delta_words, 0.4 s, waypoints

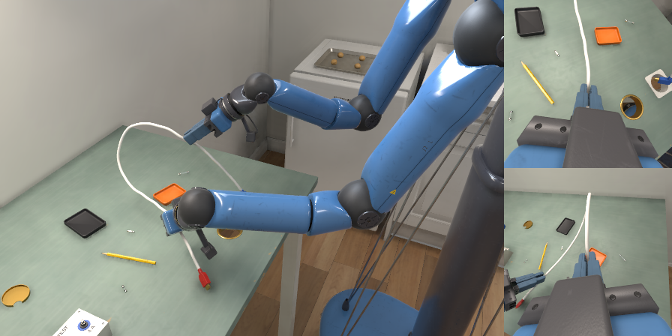R -156 564 943, -78 62 3, 4 0 100, 6. L -175 696 759, -32 73 60, 88 0 48, 6. Base. Camera 772, 0 57 82, 100 0 0

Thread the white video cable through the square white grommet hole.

R right 11 down 45 tipaway 0 close 6 L right 0 tipaway 0 close 6 B500500500
